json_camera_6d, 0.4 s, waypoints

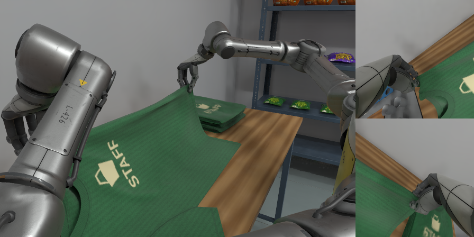R 40 -114 1065, 1 94 35, -85 -18 49, 0, tips 18 44 133, 24 61 135, 6 61 135, -11 56 131. L -285 68 563, 1 94 35, 85 18 -49, 0, tips 19 -53 131, 27 -63 136, 6 -59 135, -11 -55 131. Base. Camera 475, 0 -93 -36
{"right": {"position": [0.040, -0.114, 1.065], "rotation": [-0.520, 0.307, -0.797, -0.854, -0.176, 0.489], "gripper": 0.000, "thumb": [0.018, 0.044, 0.133], "index": [0.024, 0.061, 0.135], "middle": [0.006, 0.061, 0.135], "ring": [-0.011, 0.056, 0.131]}, "left": {"position": [-0.285, 0.068, 0.563], "rotation": [0.521, -0.306, 0.797, 0.853, 0.179, -0.490], "gripper": 0.000, "thumb": [0.019, -0.053, 0.131], "index": [0.027, -0.063, 0.136], "middle": [0.006, -0.059, 0.135], "ring": [-0.011, -0.055, 0.131]}, "base": [0.000, 0.000, 0.000]}

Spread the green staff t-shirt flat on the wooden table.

{"right": {"position": [0.016, -0.095, 1.088], "rotation": [-0.520, 0.304, -0.799, -0.854, -0.162, 0.494], "gripper": 0.000, "thumb": [0.019, 0.057, 0.128], "index": [0.023, 0.051, 0.131], "middle": [0.006, 0.058, 0.133], "ring": [-0.011, 0.056, 0.131]}, "left": {"position": [-0.309, 0.087, 0.585], "rotation": [0.523, -0.306, 0.796, 0.852, 0.162, -0.497], "gripper": 0.000, "thumb": [0.022, -0.080, 0.115], "index": [0.021, -0.039, 0.126], "middle": [0.006, -0.049, 0.129], "ring": [-0.011, -0.055, 0.131]}, "base": [0.000, 0.000, 0.000]}
